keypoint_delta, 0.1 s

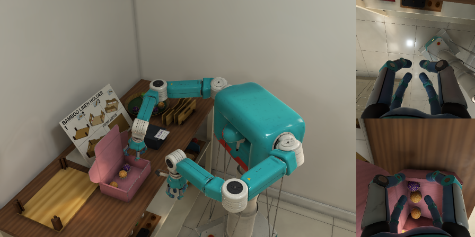R -242 1155 1248, -23 95 18, 29 25 -92, 56, tips 0 -35 123, 35 0 123, 0 35 123, -35 0 123. L -24 1163 985, 0 100 0, -43 0 90, 26, tips 0 20 123, 19 0 123, 0 -19 123, -19 0 123. Base. Camera 1261, -1 60 80, 100 2 0

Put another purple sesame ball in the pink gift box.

R519493553501500502502500493t500500500i501500500m500500500r500500500 L500500500498500504502500496t500500501i501500500m500499500r499500500 B500500500
